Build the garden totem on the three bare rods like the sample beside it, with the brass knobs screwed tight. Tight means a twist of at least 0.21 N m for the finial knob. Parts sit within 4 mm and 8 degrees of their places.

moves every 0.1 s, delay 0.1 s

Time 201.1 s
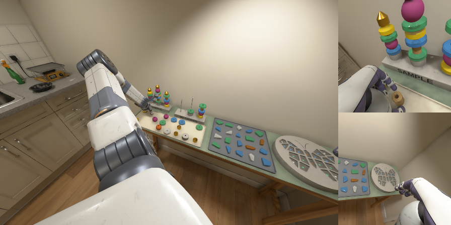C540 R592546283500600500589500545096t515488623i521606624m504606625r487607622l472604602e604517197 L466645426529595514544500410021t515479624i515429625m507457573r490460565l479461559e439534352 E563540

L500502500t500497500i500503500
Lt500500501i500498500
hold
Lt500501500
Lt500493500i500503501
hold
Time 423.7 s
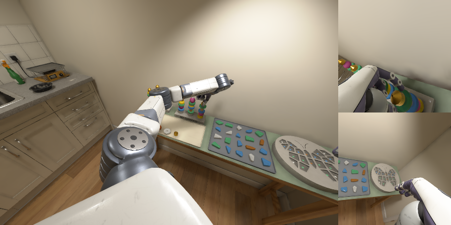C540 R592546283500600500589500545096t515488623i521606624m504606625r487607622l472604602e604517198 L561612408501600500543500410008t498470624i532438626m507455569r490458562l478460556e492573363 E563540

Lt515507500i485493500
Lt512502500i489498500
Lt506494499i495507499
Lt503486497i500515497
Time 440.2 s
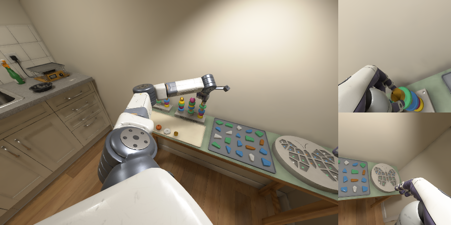C540 R592546283500600500589500545096t515488623i521606624m504606625r487607622l472604602e604517198 L560612407499600500477500403009t519468623i515432625m506455562r490457556l478459551e473570364 E563540

L501499500500506500500
L502499500500506500500
L502499500500506500500
L501498500499507499500
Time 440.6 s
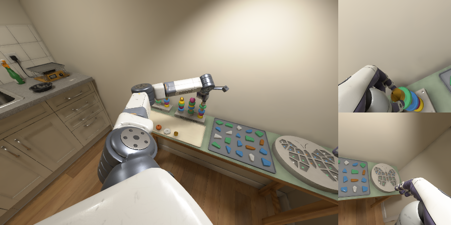C540 R592546283500600500589500545096t515488623i521606624m504606625r487607622l472604602e604517197 L560612407499600500470500405009t518468623i515432625m506455562r490457556l478459551e472569364 E563540

L501499500499507499500t496461479i509549472
L501500500500498500500
hold
L501500500
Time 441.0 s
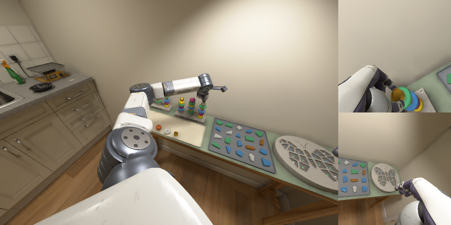C540 R592546283500600500589500545096t515488623i521606624m504606625r487607622l472604602e604517197 L560612407500600500466500406009t518468623i515432625m506455562r490457556l478459551e471569364 E563540

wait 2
Lt497474489i506535486
Lt499493498i502509498
Lt500501500i500498500
Lt500503500i500496500
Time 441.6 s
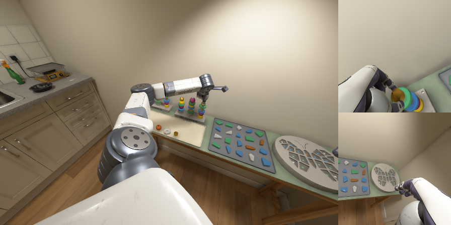C540 R592546283500600500589500545096t515488623i521606624m504606625r487607622l472604602e604517198 L560612407500600500469500405010t518469624i515432626m506455562r490457556l478459551e471569364 E563540

Lt499508500i500493500m500500501r500500501l500500501
Lt498512500i500492500m500501505r500500503l500501503
Lt498509500i500496500m500501506r500503505
Lt498504501i500501500m500500506r500502506l501502505
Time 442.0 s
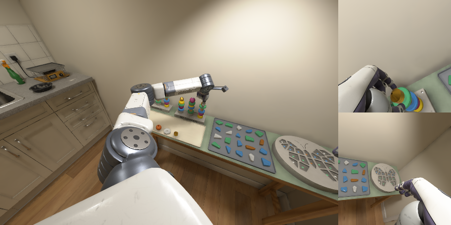C540 R592546283500600500589500545096t515488623i521606624m504606625r487607622l472604602e604517198 L560612407500600500468500405022t517477624i515425626m506456564r490458557l478459552e471569364 E563540

L499498500m500500506r500501503l500500503
L500492500t499499500m500500505r500500502l500500503
L499484499m500500502r500500502l500500502
L496479496500499500500m500500502r500501503
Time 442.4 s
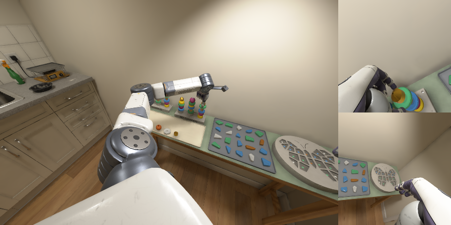C540 R592546283500600500589500545096t515488623i521606624m504606625r487607622l472604602e604517197 L560611407500600500468500405025t515481625i515425626m506456572r490460562l478460556e471569364 E563540

L490481492500497500500r500500502l501500502
L481494486500492500500r500500502
L473509480500487500500l500500501
L467521475500483501500l500501501
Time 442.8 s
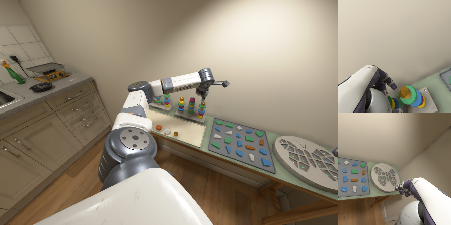C540 R592546283500600500589500545096t515488623i521606624m504606625r487607622l472604602e603517198 L556605404500600500473500404024t515480624i515425626m506456574r490460565l479460559e468567364 E563540

L464526473500482501500
L463528472500483500500
L463528472499483500500
L463528472499483500500
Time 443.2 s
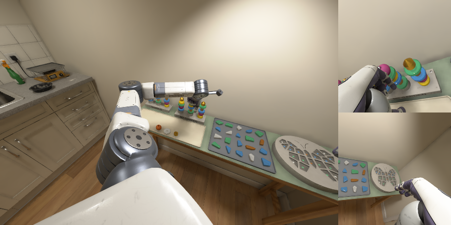C540 R592546283500600500589500545096t515488623i521606624m504606625r487607622l472604602e604517197 L542614394500600501496501400024t515480624i515425626m506456574r490460566l478461560e457565362 E563540

L462528472499482500500
L462528472500482500500
L463528472500483501500
L465527473499484501500
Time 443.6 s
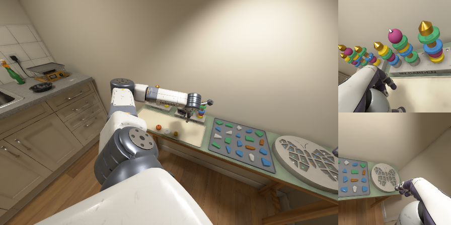C540 R592546283500600500589500545096t515488623i521606624m504606625r487607622l472604602e604517197 L527625383500600500520500402024t515480624i515425626m506456574r490460566l478461560e450561360 E563540

L468523477499485500500
L476518482499488500500
L485511489500493500500
L494505495500497500500
